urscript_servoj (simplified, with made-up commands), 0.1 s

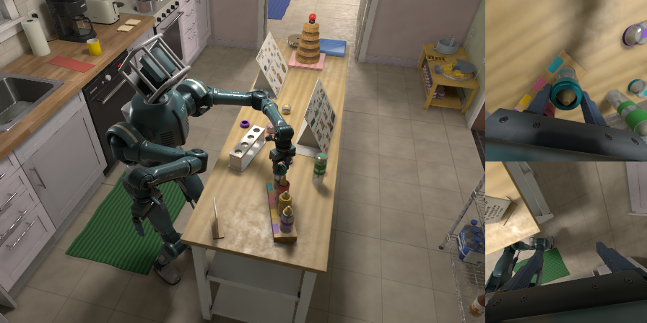R joints 86 -24 63 115 82 114 78, 350 -395 254, 0 -1 -100, 16 -99 1, 110. L joints 87 34 -83 77 -93 95 18, 552 199 152, 0 0 -100, 41 91 0, 55. Torso joints 371. Base. Camera 1091 -897 1297, -42 61 -67, 83 56 0
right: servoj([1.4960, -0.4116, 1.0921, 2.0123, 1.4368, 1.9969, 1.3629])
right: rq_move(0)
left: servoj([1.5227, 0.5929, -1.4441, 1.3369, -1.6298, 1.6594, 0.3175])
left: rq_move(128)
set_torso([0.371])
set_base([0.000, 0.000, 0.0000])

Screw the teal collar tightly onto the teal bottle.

left: servoj([1.5142, 0.5934, -1.4369, 1.3380, -1.6369, 1.6591, 0.6662])
left: rq_move(155)
set_base([0.000, 0.000, -0.0002])
